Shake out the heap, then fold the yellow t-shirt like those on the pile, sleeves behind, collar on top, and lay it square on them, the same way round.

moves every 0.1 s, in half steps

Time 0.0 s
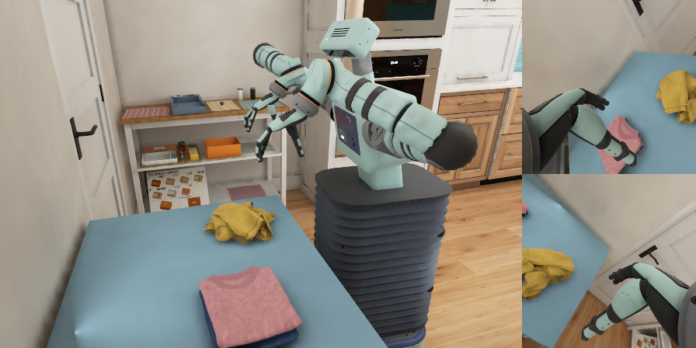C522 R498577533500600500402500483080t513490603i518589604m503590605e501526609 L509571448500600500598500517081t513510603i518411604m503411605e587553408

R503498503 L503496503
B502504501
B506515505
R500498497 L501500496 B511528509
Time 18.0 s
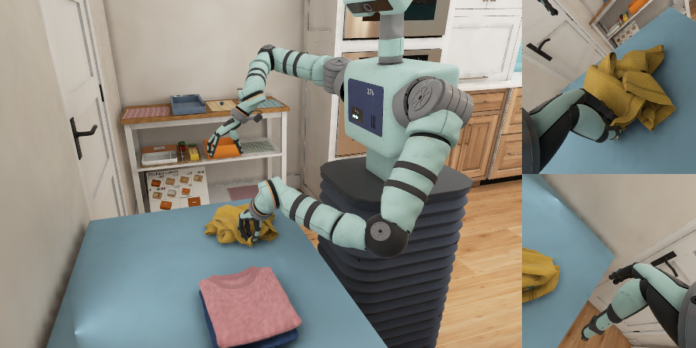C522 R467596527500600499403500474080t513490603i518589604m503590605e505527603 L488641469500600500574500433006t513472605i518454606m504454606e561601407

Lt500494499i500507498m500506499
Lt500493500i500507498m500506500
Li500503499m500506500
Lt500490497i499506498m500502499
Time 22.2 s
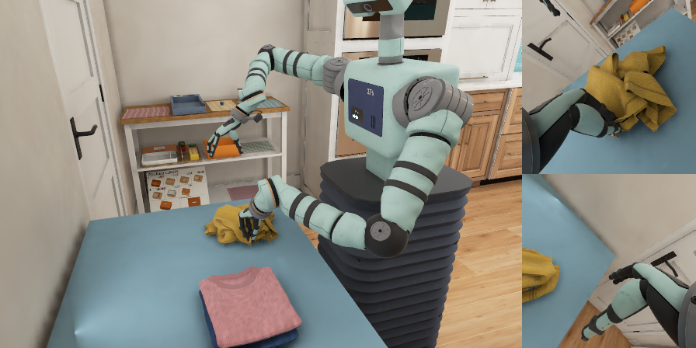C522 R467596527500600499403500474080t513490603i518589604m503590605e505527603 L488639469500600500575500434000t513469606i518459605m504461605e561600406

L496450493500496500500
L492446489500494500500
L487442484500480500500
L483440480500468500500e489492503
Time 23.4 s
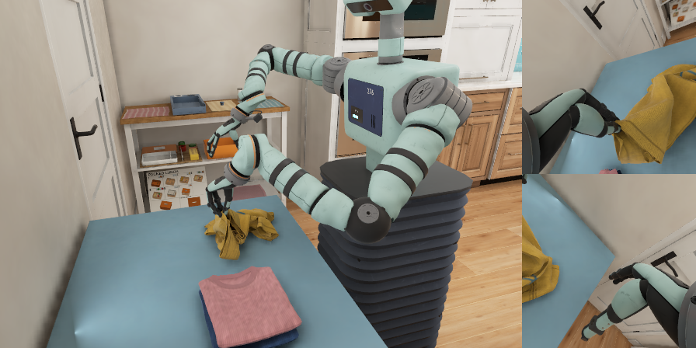C522 R467596527500600499403500474080t513490603i518589604m503590605e505527603 L470609449500600501596500473000t513469606i518459605m504461605e550588402

L485486479499498501500
hold
hold
hold
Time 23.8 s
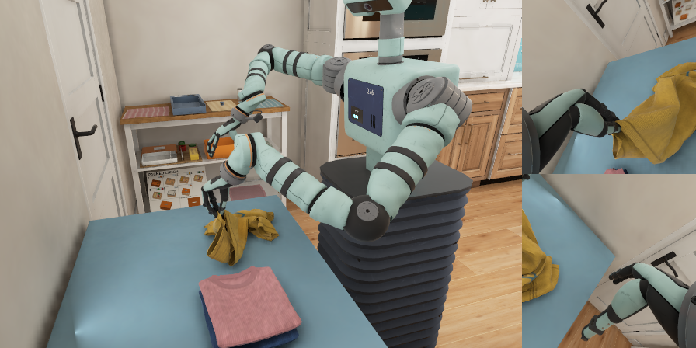C522 R467596527500600499403500474080t513490603i518589604m503590605e505527603 L468608448500600500597500474000t513469606i518459605m504461605e549587401

hold
hold
hold
hold
hold
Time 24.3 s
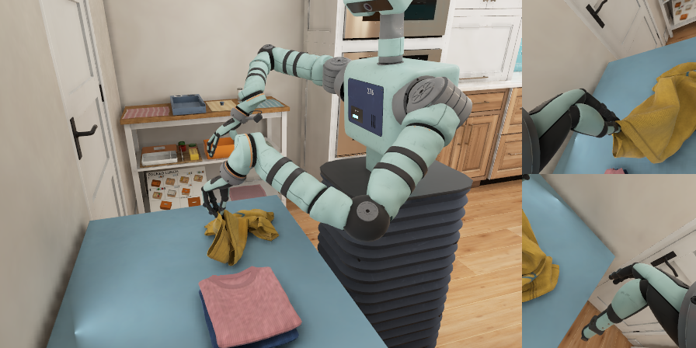C522 R467596527500600499403500474080t513490603i518589604m503590605e505527603 L468608448500600500597500474000t513469606i518459605m504461605e549587401

hold
hold
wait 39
R500490503496500499500 L501476507500496500500
R500484506492500497500 L504456516500492500500
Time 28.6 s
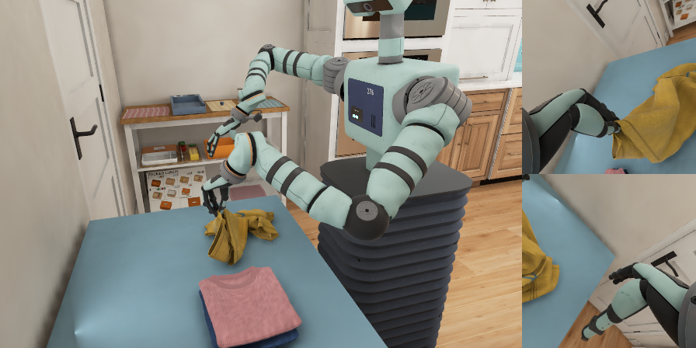C522 R467596527500600499403500474080t513490603i518589604m503590605e505527603 L468608448500600500597500475000t513469606i518459605m504461605e548586401

R500484508489500497500 L508448520500490500500
R498484510487500496500 L507446521500490500500
R496482510487500496500 L505440520500490500500
R496478507486500497500 L507436521500490500500
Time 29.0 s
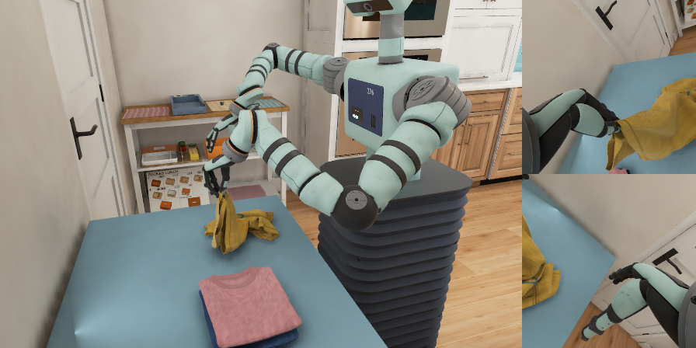C522 R466593529503599490403500474080t513490603i518589604m503590605e510526608 L469596452500600500598500482000t513469606i518459605m504461605e542581403

R497476508484500496500 L507432521500488500500
R496476510484500496500 L507426521500486500500
R496474507483500497500 L508420523500486500500
R497472506482500496500 L507414521500488500500e460444517
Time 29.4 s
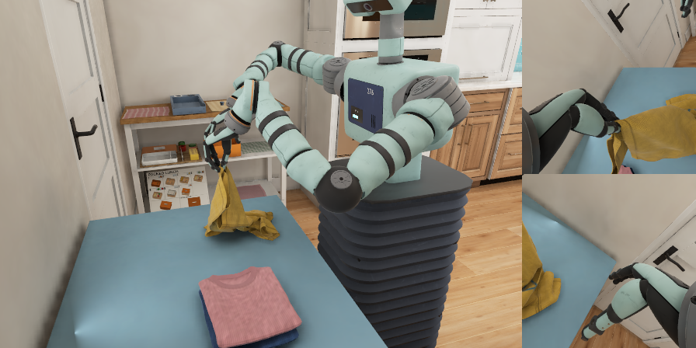C522 R465587530506597477403500474080t513490603i518589604m503590605e515524612 L470579458499600500600501493000t513469606i518459605m504461605e534571405

R497470506480500494500 L507410518500486500500e462436515
R497470503480500494500 L507410516500486500500
R497468500479500496500 L507408513500488500500
R497468500477500494500 L507406513501490499500
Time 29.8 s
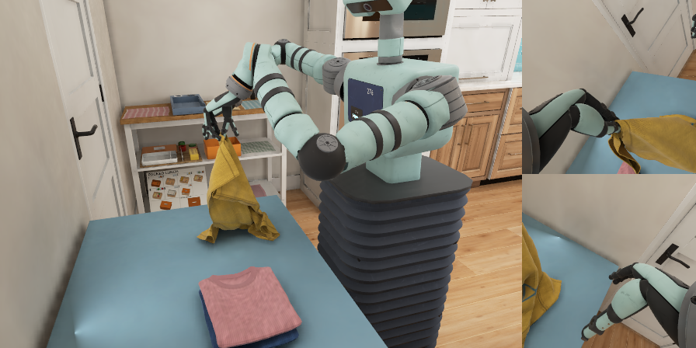C522 R464582531510593464403500474080t513490603i518589604m503590605e520523615 L471562461499600500600501502000t513469606i518459605m504461605e527555408

R499470501477500494500 L508408511501492499500e483416511
R499470501477500494500 L507412510500492500500e489422511
R497470500480500494500 L506416509500492500500e491424514
R497470500482500496500 L506420506500492500500e496428516
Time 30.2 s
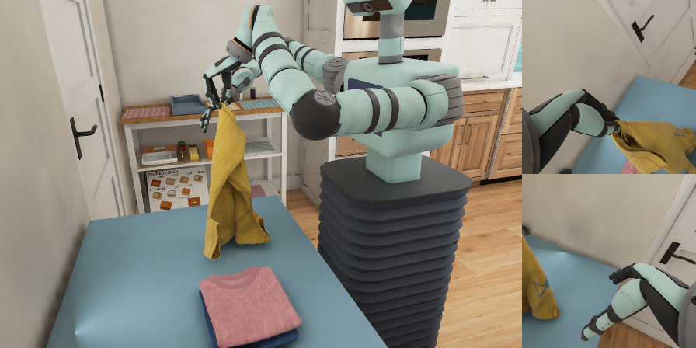C522 R462575531514584447403500474080t513490603i518589604m503590605e523522617 L472540465500600500600500509000t513469606i518459605m504461605e524536410

R499472499483500497500 L506424506501492501500e500434514
R500476500484500496500 L506430503501494501500e501442516
R501478499486500494500 L506436503500494500500
R501476499487500496500 L504440501500494500500
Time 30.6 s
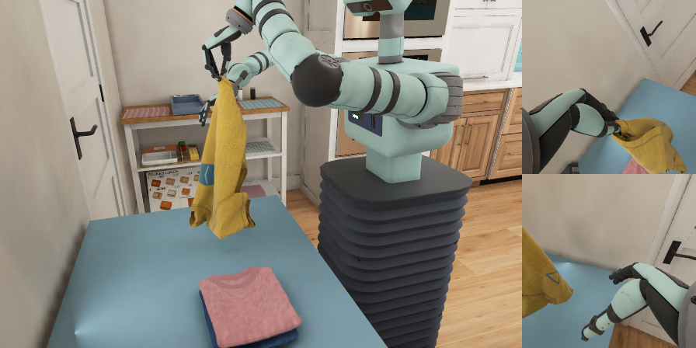C522 R462569531517576437403500474080t513490603i518589604m503590605e525521619 L473525466500600500599500514000t513468606i518459605m504461605e525521413

R500478500489500497500 L504444499500494503500e511446511
R500482500489500497500 L504450499500496503500e511454509
R501486499 L504468499
R503492497
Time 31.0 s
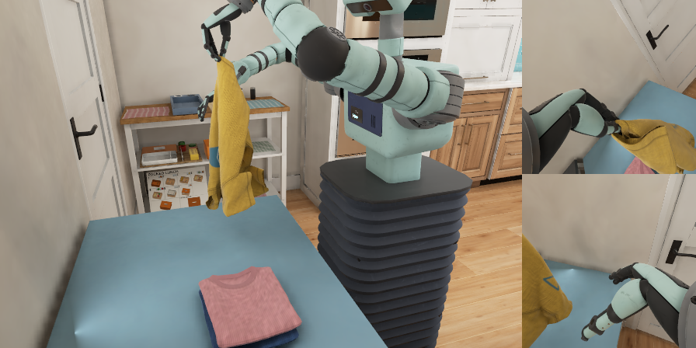C522 R461566531519571432404500474080t513490603i518589604m503590605e526521619 L473515466499600500599500517000t513468606i518459605m504461605e527511415

hold
hold
hold
hold
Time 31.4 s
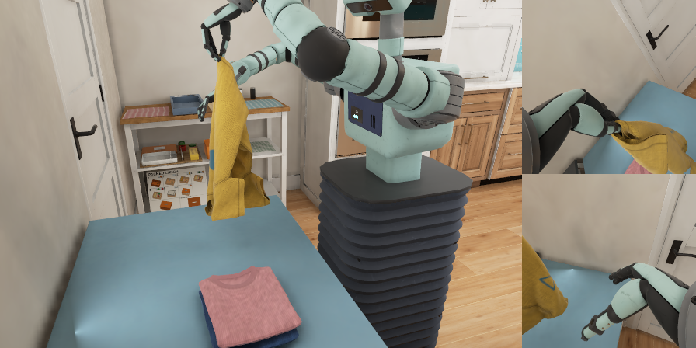C522 R461566531519571432404500474080t513490603i518589604m503590605e526522619 L473516466499600500599501517000t513468606i518459605m504461605e527512415

R504494499
R506494497 L507498499
R506494497
hold
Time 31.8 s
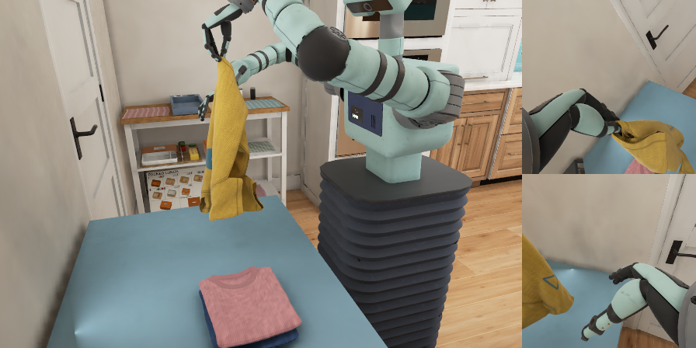C522 R462565531519571432404500474080t513490603i518589604m503590605e526521619 L473516466499600500599501517000t513468606i518459605m504461605e527512414

L503496497
hold
hold
hold
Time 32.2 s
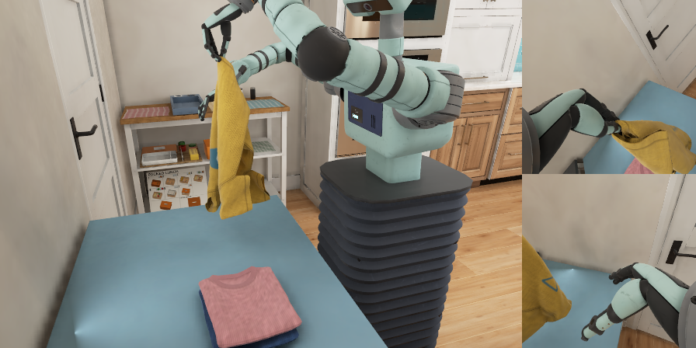C522 R462565531519571432404500474080t513490603i518589604m503590605e526521619 L473516466499600500599501517000t513468606i518459605m504461605e527512414

hold
hold
hold
hold
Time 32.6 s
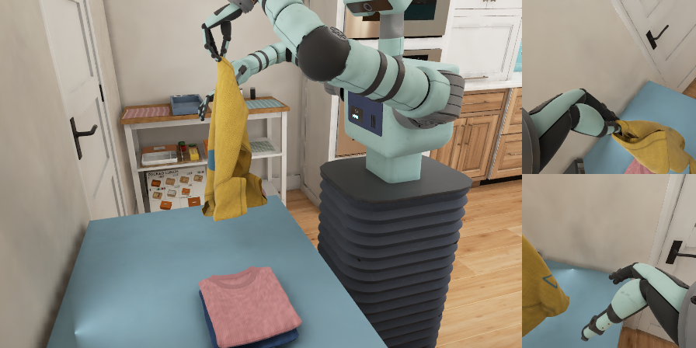C522 R462565531519571432404500474080t513490603i518589604m503590605e526521619 L473516466499600500599501517000t513468606i518459605m504461605e527512414

hold
hold
hold
hold
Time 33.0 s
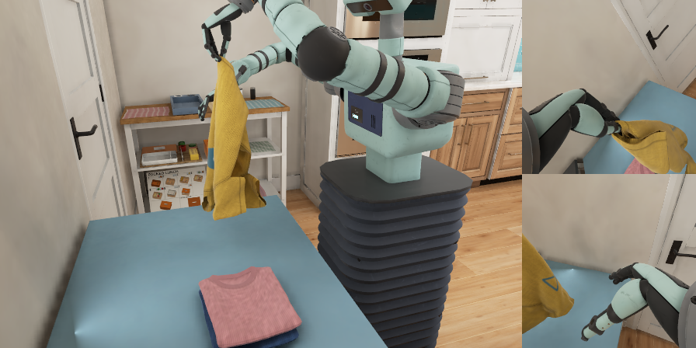C522 R462565531519571432404500474080t513490603i518589604m503590605e526521619 L473516466499600500599501517000t513468606i518459605m504461605e527512414

hold
hold
hold
hold
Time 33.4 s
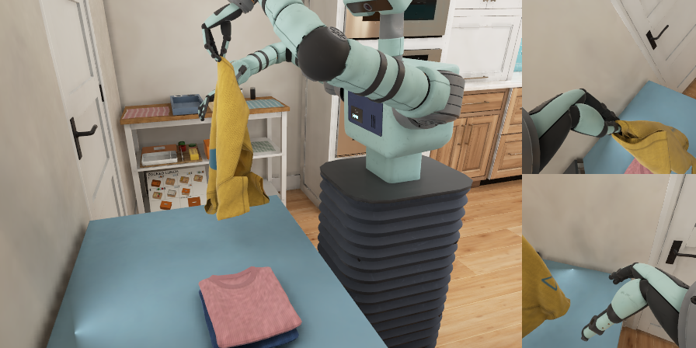C522 R462565531519571432404500474080t513490603i518589604m503590605e526521619 L473516466499600500599501517000t513468606i518459605m504461605e527512414

hold
hold
hold
hold
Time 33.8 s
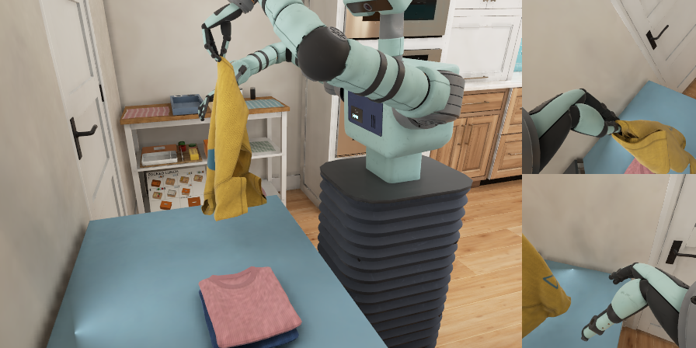C522 R462565531519571432404500474080t513490603i518589604m503590605e526521619 L473516466499600500599501517000t513468606i518459605m504461605e527512414

hold
hold
hold
hold
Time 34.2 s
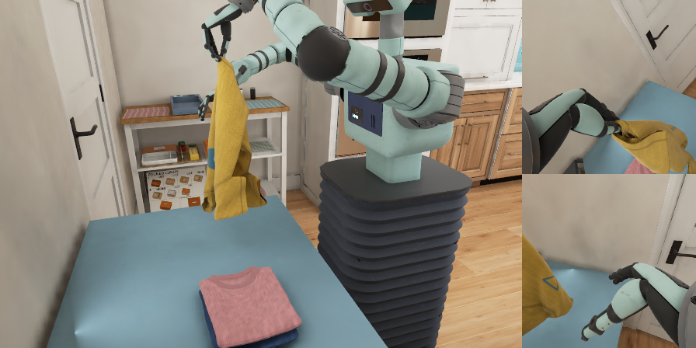C522 R462565531519571432404500474080t513490603i518589604m503590605e526521619 L473516466499600500599501517000t513468606i518459605m504461605e527512414

hold
hold
hold
hold
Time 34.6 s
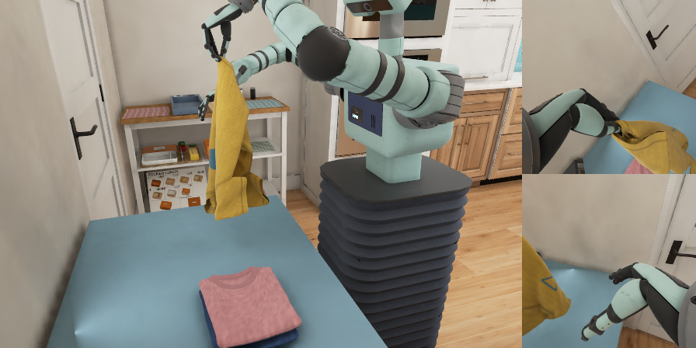C522 R462565531519571432404500474080t513490603i518589604m503590605e526521619 L473516466499600500599501517000t513468606i518459605m504461605e527512414

hold
hold
hold
hold
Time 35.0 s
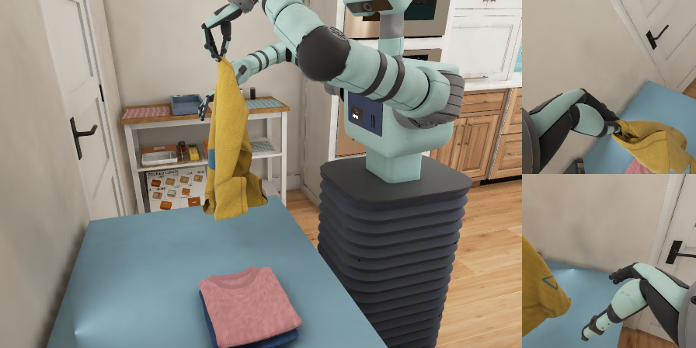C522 R462565531519571432404500474080t513490603i518589604m503590605e526521619 L473516466499600500599501517000t513468606i518459605m504461605e527512414

hold
hold
hold
hold
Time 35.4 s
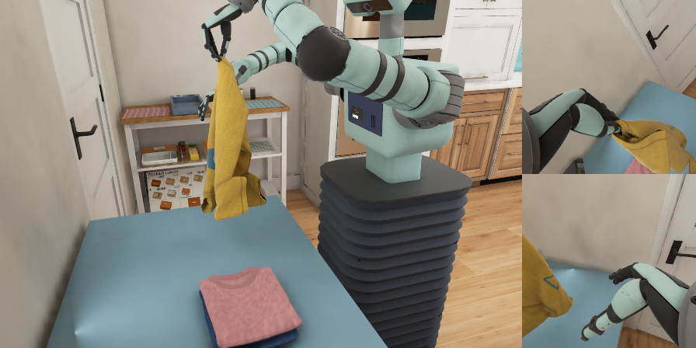C522 R462565531519571432404500474080t513490603i518589604m503590605e526521619 L473516466499600500599501517000t513468606i518459605m504461605e527512414

R504484496t500501501i500499501m500498500
R503470494t500507501i500493501m500493500
R504466493499500499500t500511501i500488501m500488500
R506466492497502497500t500514501i500490500m500488500
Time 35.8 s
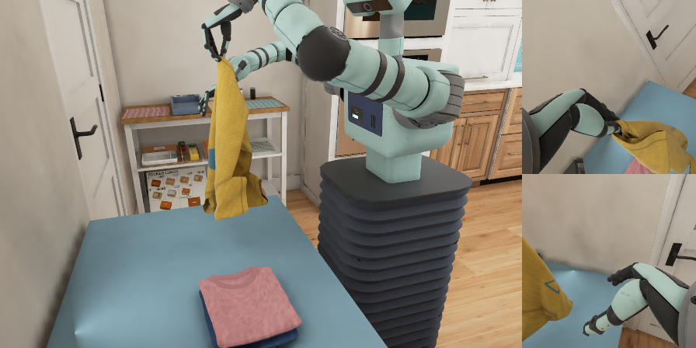C522 R462561530519571432404501474073t513496604i518581607m503583605e527520619 L473516466499600500599501517000t513468606i518459605m504461605e527512414

R504464490496502496500t500512500i500494499m500488500
R506464489497500494500t500511500i500493499m500488500
R507462485496502493500t500511500i500490500m500488500
R507462482493502490500t500505500i500490500m500495500
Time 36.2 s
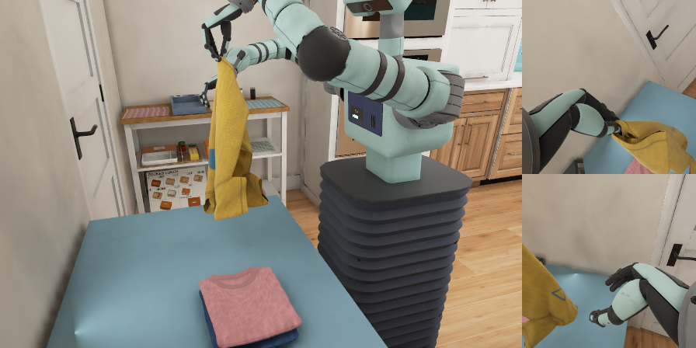C522 R462553528521568429403504475045t513511605i518570606m503567605e526519619 L473516466499600500599501517000t513468606i518459605m504461605e527512414

R507462479492502489500t500504500i500496500m500496500
R509460477490504487500t500499500m500499500
R509462475489504483500t500506499i500496499m500496499
R510464470487504479500t500501500i500498500m500499500
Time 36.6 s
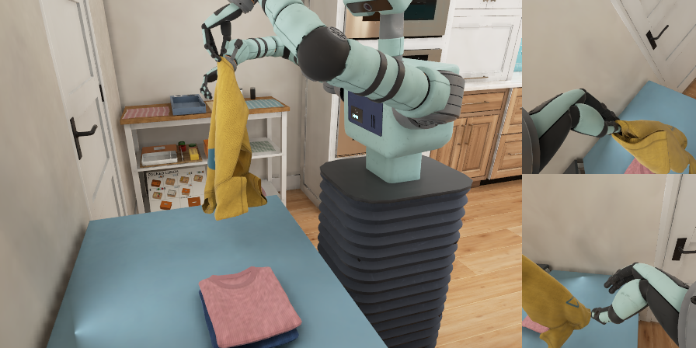C522 R464545523526559424404513477037t513514605i518564605m504564605e524518617 L473516466499600500599501517000t513468606i518459605m504461605e527512414

R510466468486506477500t500504500i500496500m500498500
R512470466485506476500t500499500i500501500m500501500
R514472463483506474500i500501500e482498487
R516476462482506473500t500499500i500501500e482494484
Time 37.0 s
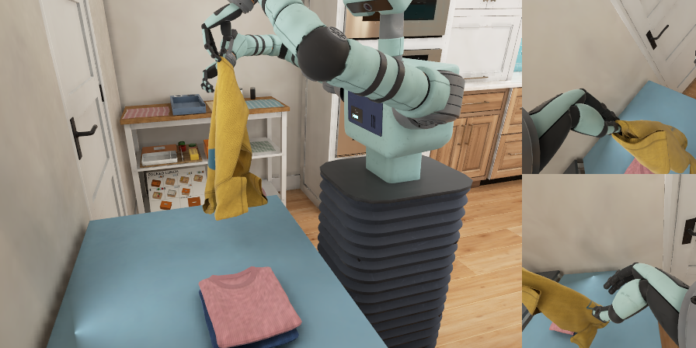C522 R466539516532547418406527478034t513516604i518563605m504563605e520518614 L473516466499600500599501517000t513468606i518459605m504461605e527511414

R516482462480506472500
R513484462480508472500
R513488462483506474500
R516492462487504479500
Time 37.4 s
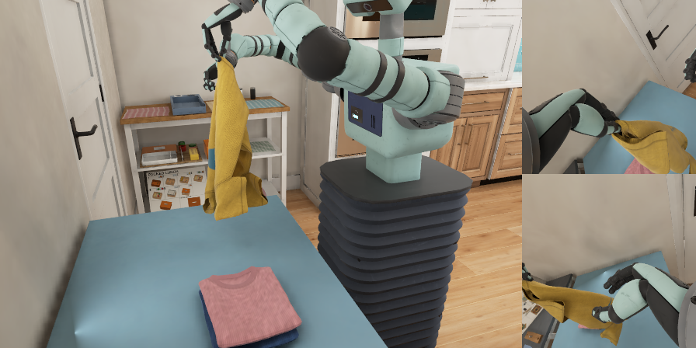C522 R468535507536524410414545478035t513515604i518563605m504563605e517518612 L473516466499600500599501517000t513468606i518459605m504461605e527511415

R517492461492504489500
R519492459
R519494459
R519494459500500500500
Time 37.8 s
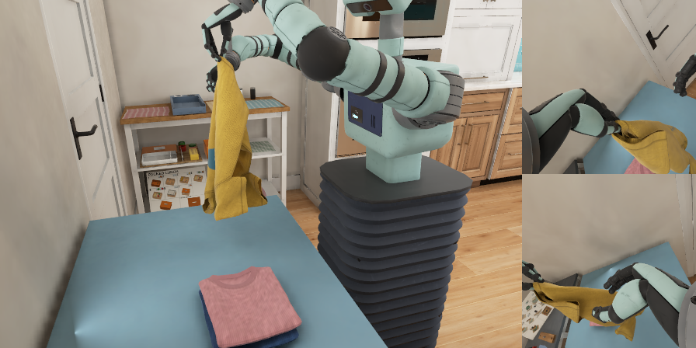C522 R471534499536519408416549477035t513515604i518563605m504563605e513517608 L473516466499600500599501517000t513468606i518459605m504461605e527511415

R519494459
R520494461
R520496461
R519496465
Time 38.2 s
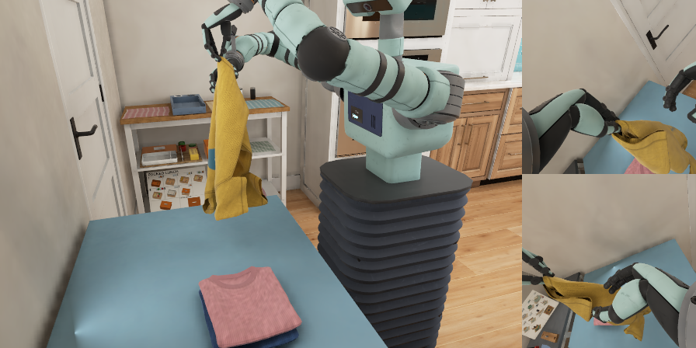C522 R475533489536519409416549477035t513515604i518563605m504563605e509515603 L473516466499600500599501517000t513468606i518459605m504461605e527511415

R513498479
hold
hold
hold
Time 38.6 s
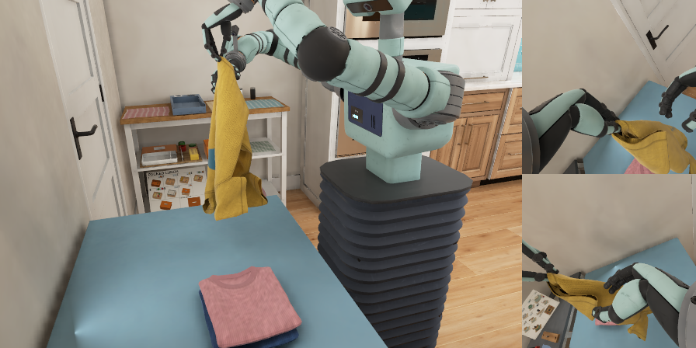C522 R476533486536519409416549477035t513515604i518563605m504563605e507514601 L473516466499600500599501517000t513468606i518459605m504461605e527511415

hold
R507502482
R513506465
R515508461e482488470
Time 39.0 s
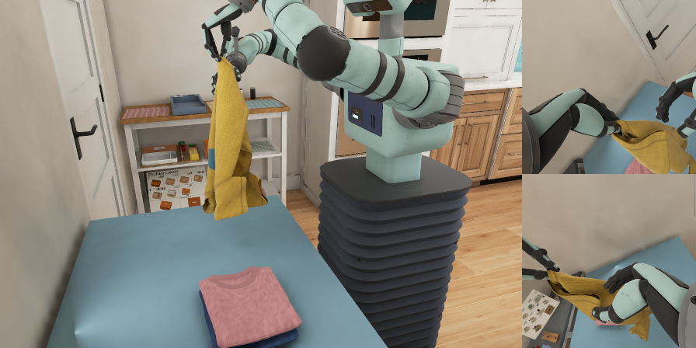C522 R477534483536519409416549477035t513515604i518563605m504563605e506513598 L473516466499600500599501517000t513468606i518459605m504461605e527511415

R516508462e483486469
R516508462e482488464
R514508466
R509502480
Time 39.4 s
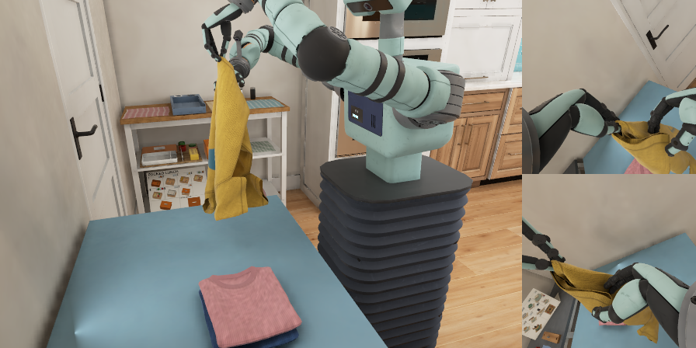C522 R480537475536519409416549477035t513515604i518563605m504563605e502510591 L473516466499600500599501517000t513468606i518459605m504461605e527511414

R504498493
hold
hold
hold
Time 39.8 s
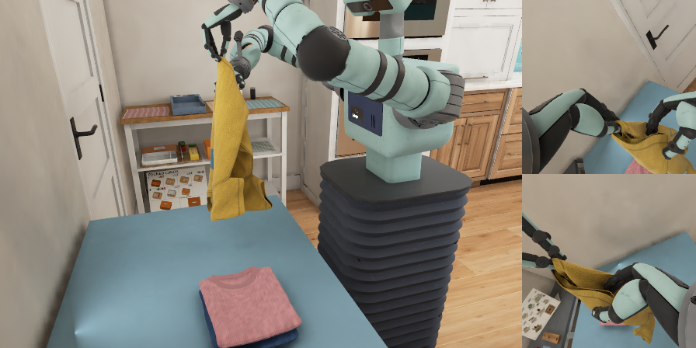C522 R480537474536519409416549477035t513515604i518563605m504563605e502510591 L473516466499600500599501517000t513468606i518459605m504461605e527511414

hold
R504498499
hold
hold
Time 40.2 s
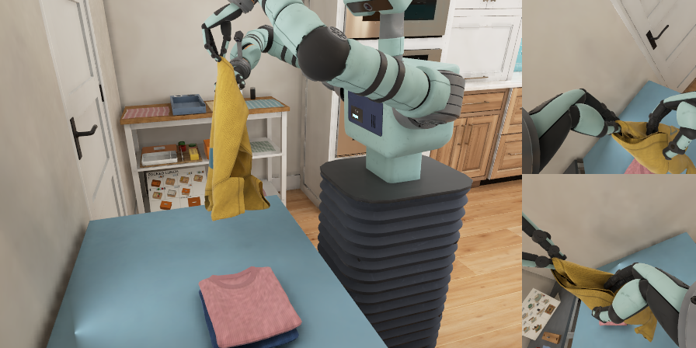C522 R480537474536519409416549477035t513515604i518563605m504563605e502510591 L473516466499600500599501517000t513468606i518459605m504461605e527511414

hold
hold
hold
hold
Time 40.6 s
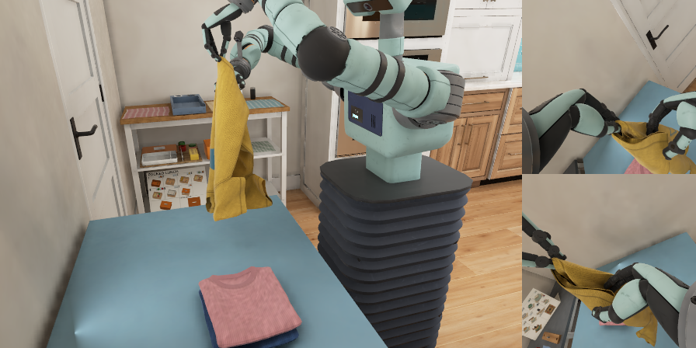C522 R480537474536519409416549477035t513515604i518563605m504563605e502510591 L473516466499600500599501517000t513468606i518459605m504461605e527511414

hold
hold
hold
hold
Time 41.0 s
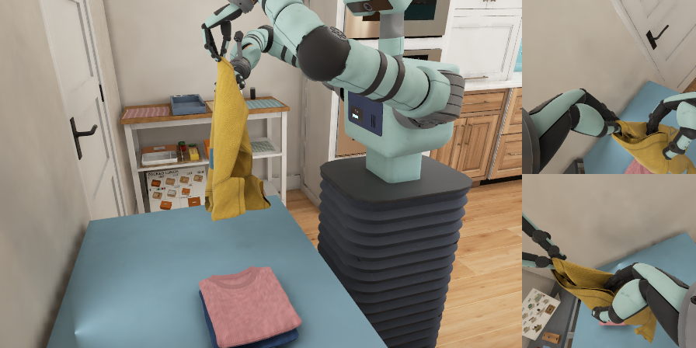C522 R480537474536519409416549477035t513515604i518563605m504563605e502510591 L473516466499600500599501517000t513468606i518459605m504461605e527511414

hold
hold
hold
hold
hold
